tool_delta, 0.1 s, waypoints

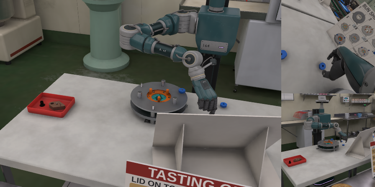R 286 664 955, 0 100 1, 50 0 -87, 27, tips 14 18 124, 16 76 125, 6 43 74, -10 41 66, -21 39 59. Base. Camera 718, 1 52 85, 100 -2 0

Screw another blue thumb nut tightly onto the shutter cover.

R500500510499500500501t499499500m500500500r500500500l499500500 B500500500
